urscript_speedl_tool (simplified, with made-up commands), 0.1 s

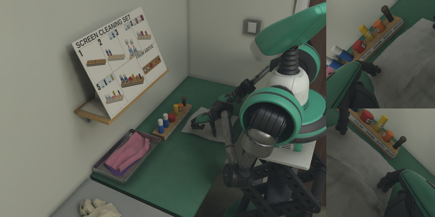R 269 1013 1367, -4 100 2, -91 -5 41, 63, tips 16 7 124, 24 85 126, 6 84 125, -10 40 66, -21 39 59. L 154 1001 1216, 0 100 0, 79 1 -61, 96, tips 15 12 123, 24 -106 124, 7 -106 125, -10 -40 66, -21 -39 60. Base. Camera 1029, -3 57 82, 100 5 0

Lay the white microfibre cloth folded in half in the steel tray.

right: speedl(in_tool([0.003, 0.003, 0.005, 0.04, 0.00, 0.00]), a=5)
right: rq_move(102)
right: set_thumb([-0.001, 0.050, 0.000])
right: set_index([0.008, -0.047, 0.000])
right: set_middle([0.000, -0.030, 0.000])
right: set_ring([0.000, 0.000, 0.000])
right: set_little([0.000, 0.000, 0.000])
left: speedl(in_tool([0.000, 0.000, 0.000, 0.00, 0.00, 0.00]), a=5)
left: rq_move(0)
left: set_thumb([0.000, 0.000, 0.000])
left: set_index([0.000, 0.000, 0.000])
left: set_middle([0.000, 0.000, 0.000])
left: set_ring([0.000, 0.000, 0.000])
left: set_little([0.000, 0.000, 0.000])
set_base([0.000, 0.000, 0.00])
